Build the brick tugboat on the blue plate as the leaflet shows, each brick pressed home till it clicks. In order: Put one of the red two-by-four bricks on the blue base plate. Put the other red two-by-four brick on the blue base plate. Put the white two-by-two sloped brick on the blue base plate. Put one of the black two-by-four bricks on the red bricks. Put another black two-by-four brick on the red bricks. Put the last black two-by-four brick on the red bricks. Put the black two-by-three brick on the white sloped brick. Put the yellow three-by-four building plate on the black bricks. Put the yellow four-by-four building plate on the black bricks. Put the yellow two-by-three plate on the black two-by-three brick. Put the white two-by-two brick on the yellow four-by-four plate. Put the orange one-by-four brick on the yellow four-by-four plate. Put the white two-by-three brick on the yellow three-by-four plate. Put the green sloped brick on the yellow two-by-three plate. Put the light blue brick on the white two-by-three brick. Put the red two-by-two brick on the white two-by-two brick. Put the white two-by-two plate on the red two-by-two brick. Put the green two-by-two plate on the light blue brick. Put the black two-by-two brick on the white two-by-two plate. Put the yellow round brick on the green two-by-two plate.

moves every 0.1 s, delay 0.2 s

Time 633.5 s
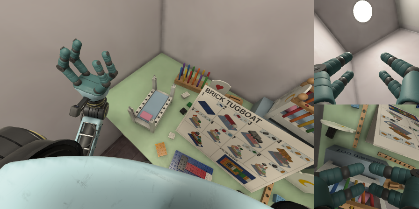C559 R644594270498600501407498538005t519490609i519511609m481511609r481489609e626541195 L468539305530405507592527473046t519531631i519468631m481469631r481531631e436610229 E514559

R555559458
R551562459
R543561464500499498500
R533557471500499498500
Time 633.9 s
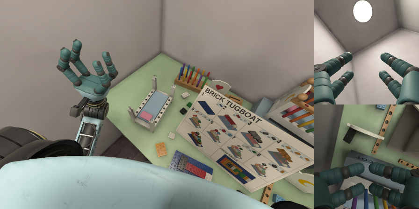C559 R664609256498600500407498536005t519490609i519511609m481511609r481489609e625540193 L468539305530405507592527473046t519531631i519468631m481469631r481531631e436610229 E514559

R521549480
R512539488
R505525494
hold
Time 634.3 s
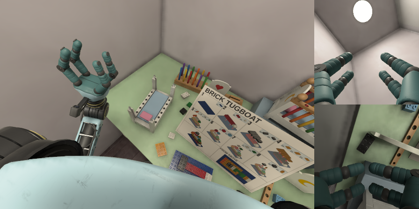C559 R677629246499600500406499535005t519490609i519511609m481511609r481489609e627543198 L468539305530405507592527473046t519531631i519468631m481469631r481531631e436610229 E514559

hold
hold
hold
R500510500500499500500
